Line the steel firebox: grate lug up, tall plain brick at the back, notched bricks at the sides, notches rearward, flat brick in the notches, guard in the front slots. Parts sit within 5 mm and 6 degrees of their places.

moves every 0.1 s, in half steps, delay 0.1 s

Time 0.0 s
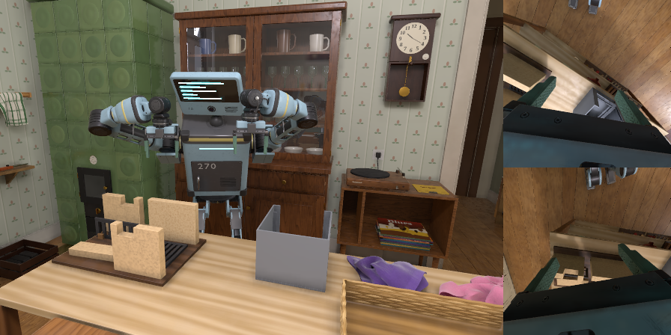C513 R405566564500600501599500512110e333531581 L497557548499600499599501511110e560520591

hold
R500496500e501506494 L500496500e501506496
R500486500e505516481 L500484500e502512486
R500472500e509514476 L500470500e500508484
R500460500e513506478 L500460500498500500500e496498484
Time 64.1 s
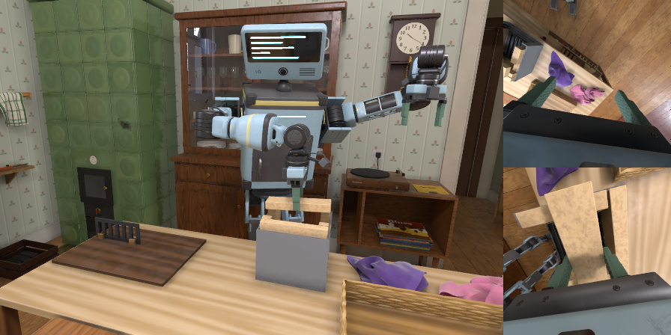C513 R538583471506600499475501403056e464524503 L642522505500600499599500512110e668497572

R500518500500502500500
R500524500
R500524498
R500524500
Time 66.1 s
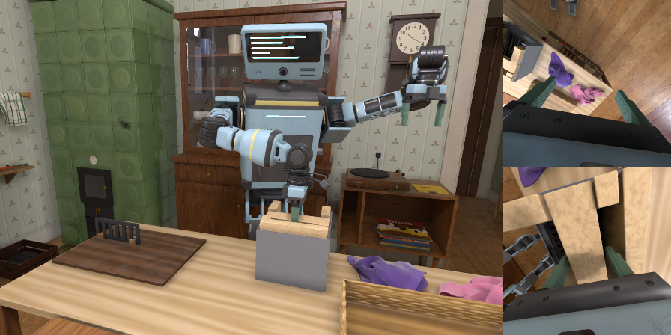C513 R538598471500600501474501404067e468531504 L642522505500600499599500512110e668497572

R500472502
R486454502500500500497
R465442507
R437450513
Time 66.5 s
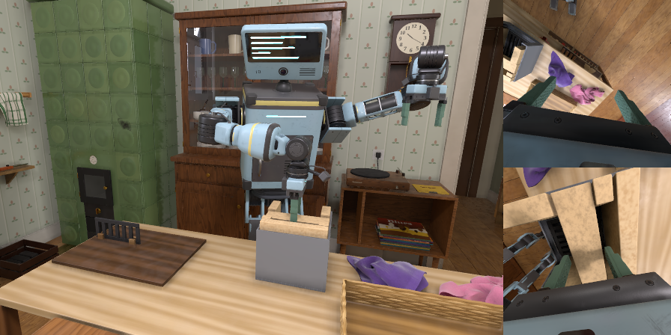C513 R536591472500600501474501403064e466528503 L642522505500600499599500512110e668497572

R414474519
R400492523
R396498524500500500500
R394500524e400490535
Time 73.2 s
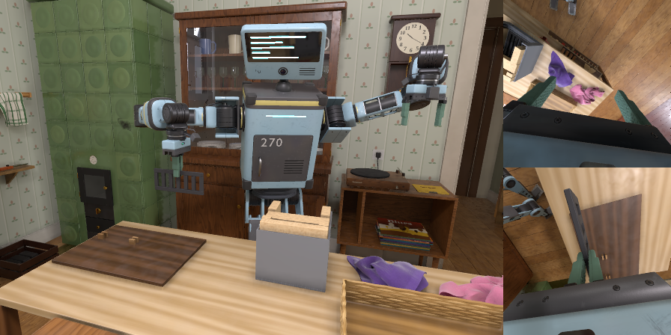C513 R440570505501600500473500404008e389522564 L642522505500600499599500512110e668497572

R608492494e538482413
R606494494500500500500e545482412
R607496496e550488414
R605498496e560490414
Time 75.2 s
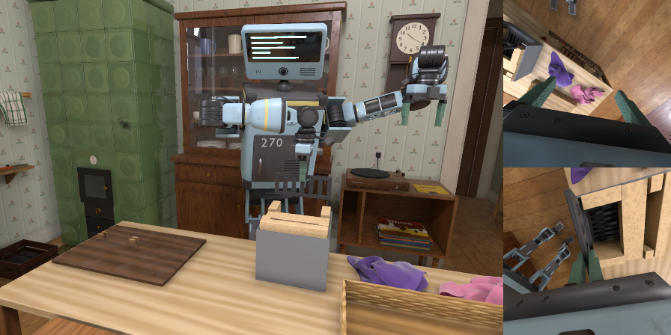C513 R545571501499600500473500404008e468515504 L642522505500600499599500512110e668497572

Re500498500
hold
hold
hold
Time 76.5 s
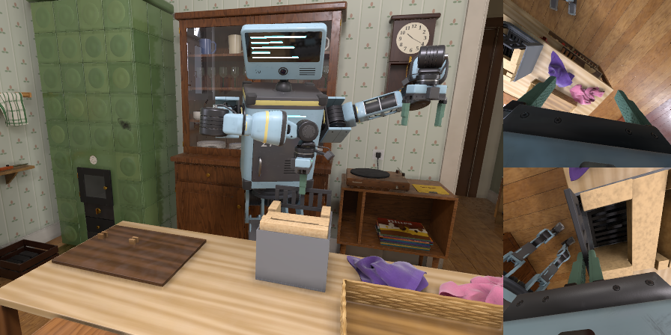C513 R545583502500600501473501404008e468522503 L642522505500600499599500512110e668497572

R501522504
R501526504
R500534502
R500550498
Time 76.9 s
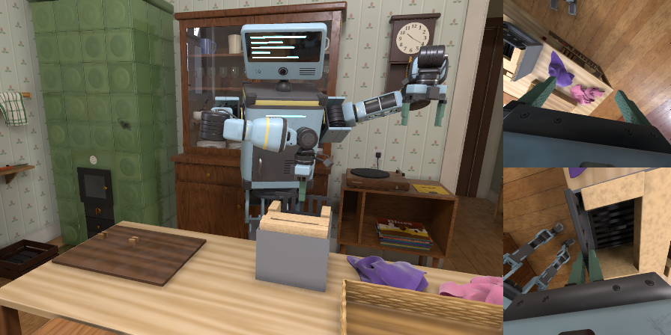C513 R546590502500600501473501404008e469525503 L642522505500600499599500512110e668497572

R500564498
R498574500
R498572500500502500500
R498558500e509526503
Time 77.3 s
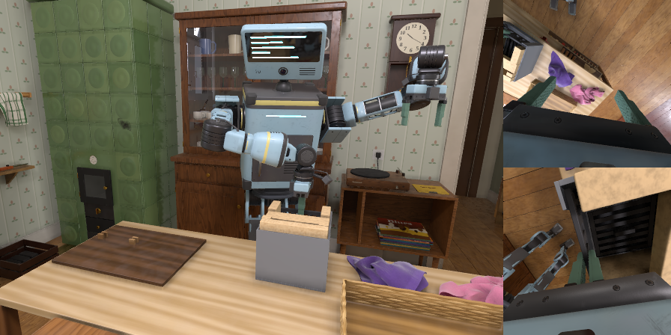C513 R546605502500600502473501404008e470533504 L642522505500600499599500512110e668497572

R500540500
R500526500
R500516502
R500508502
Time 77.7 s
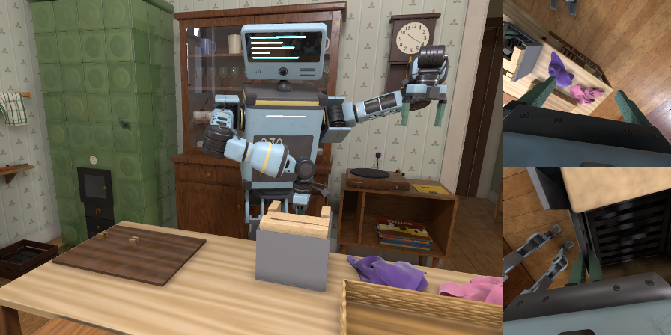C513 R545614502500600501472501404008e471539505 L642522505500600499599500512110e668497572

hold
hold
hold
R500504500502500500518
hold
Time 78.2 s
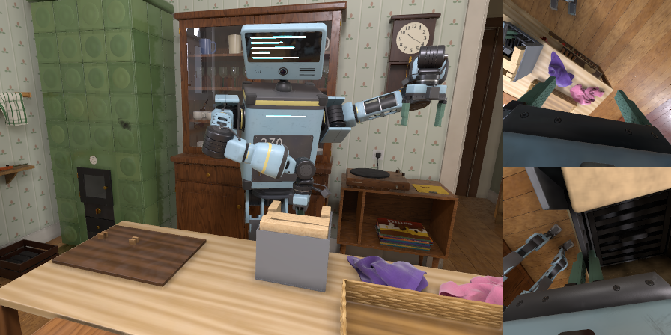C513 R546614502500600501472501404008e471539505 L642522505500600499599500512110e668497572

hold
hold
R500496500
R500480500
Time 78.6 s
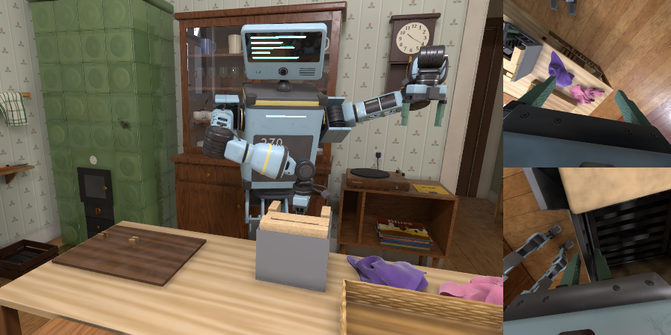C513 R546615502500600502472502404026e471539505 L642522505500600499599500512110e668497572

R500458500
R496430501
R490410503
R473404508
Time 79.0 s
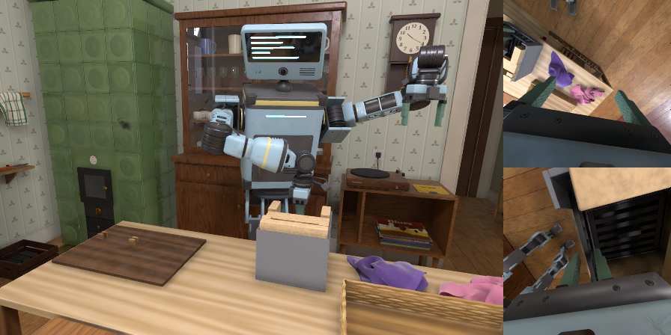C513 R545606502500600502472502404026e470535504 L642522505500600499599500512110e668497572

R453410513500500500540
R430426519500500500540
R413446525500500502540e413462513
R401470527500500502540e404474521
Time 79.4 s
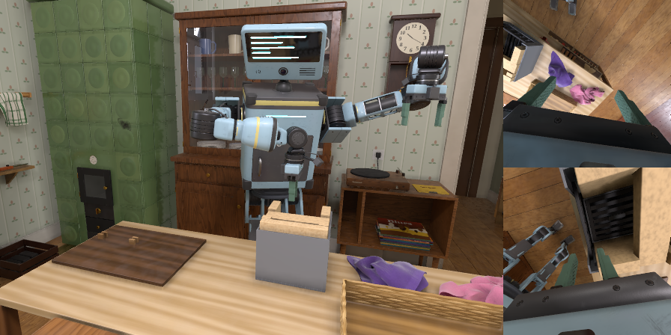C513 R535587505500600501473501404044e458524504 L642522505500600499599501512110e668497572

R395486528500500500540e397488530
R393498530502500500537e395498538
R395498530e398498548
R405500528e408500550
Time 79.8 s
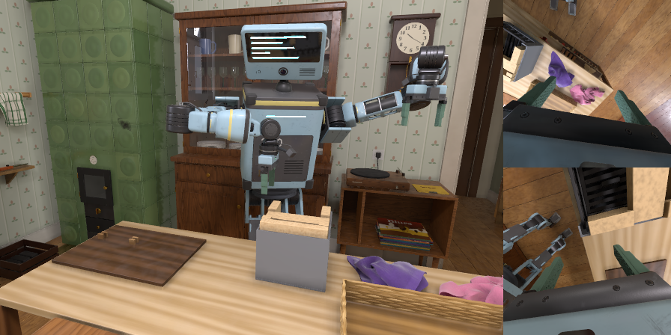C513 R513582511500600501473501404102e435520510 L642522505500600499599501512110e668497572

R417502525e423500550
R440502517500500502500
R461500510
R481500505
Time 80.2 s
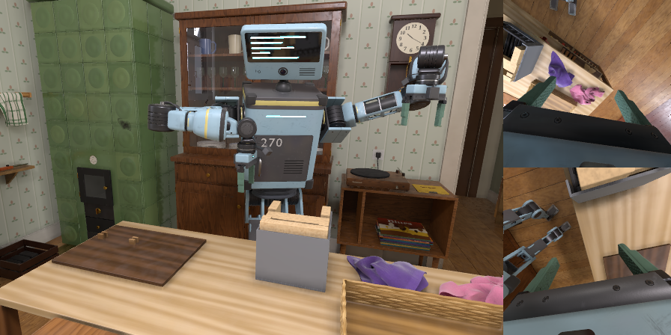C513 R495582516500600501473501404110e418520521 L642522505500600499599500512110e668497572

hold
hold
hold
hold
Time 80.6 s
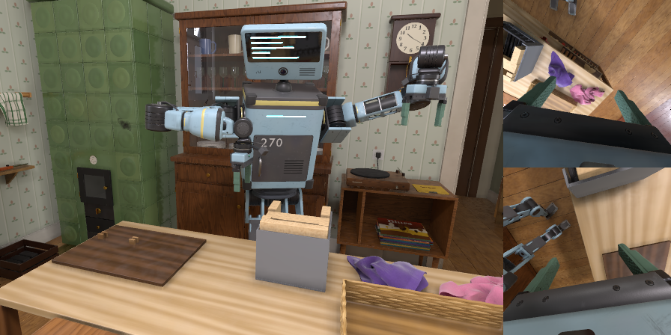C513 R493582517500600501473501404110e416520523 L642522505500600499599500512110e668497572

hold
R500502498
hold
hold
hold
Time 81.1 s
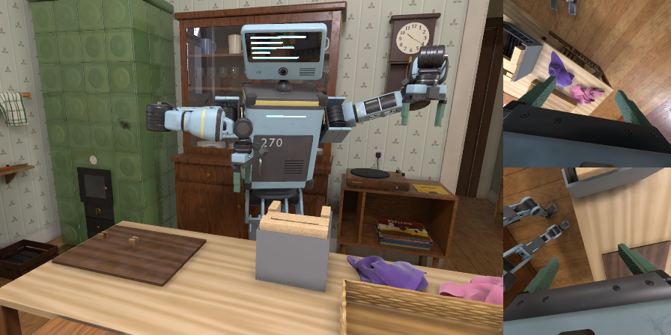C513 R493582517500600501473501404110e416520523 L642522505500600499599500512110e668497572

hold
hold
hold
hold
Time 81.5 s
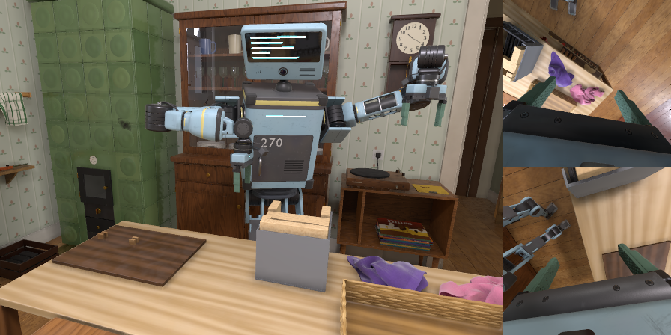C513 R493582517500600501473501404110e416521523 L642522505500600499599500512110e668497572

hold
hold
hold
hold
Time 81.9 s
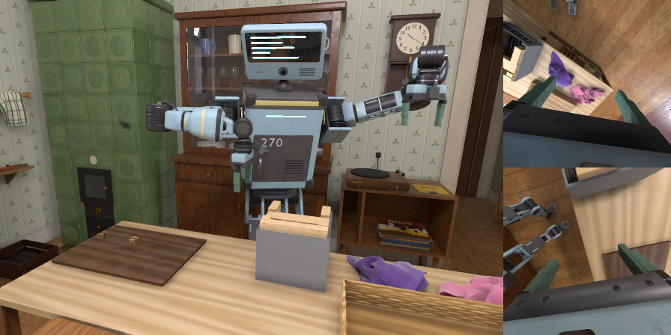C513 R493582517500600501473501404110e416521523 L642522505500600499599500512110e668497572

done
